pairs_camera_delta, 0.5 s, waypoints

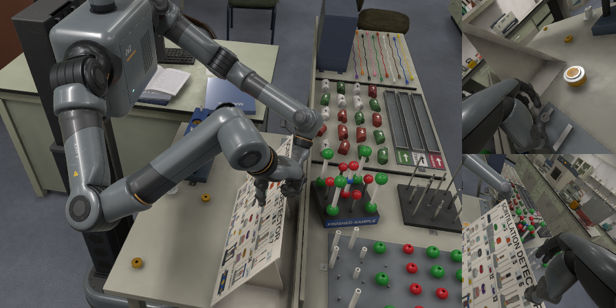R 102 89 874, -1 76 65, 87 -31 38, 59, tips 16 9 124, 27 84 125, 6 84 125, -13 41 66. L 184 93 1321, -1 75 66, 50 -57 66, 14, tips 17 -25 108, 26 -68 109, 6 -44 75, -13 -40 67. Base. Camera 958, 2 -75 -66

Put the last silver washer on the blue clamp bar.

R: position x=+0 y=+0 z=+0 rotation rx=-0.2 ry=+0.0 rz=+0.1 grip=+1 thumb thumb_x=+0 thumb_y=-1 thumb_z=+0 index index_x=+0 index_y=+0 index_z=+0 middle middle_x=+0 middle_y=+0 middle_z=+0 ring ring_x=+0 ring_y=+0 ring_z=+0 | L: position x=-2 y=+9 z=+8 grip=+1 thumb thumb_x=+0 thumb_y=+0 thumb_z=+0 index index_x=+0 index_y=+0 index_z=+0 middle middle_x=+0 middle_y=+0 middle_z=+0 ring ring_x=+0 ring_y=+0 ring_z=+0 | base forward=+0 left=+0 turn_left=+0.0
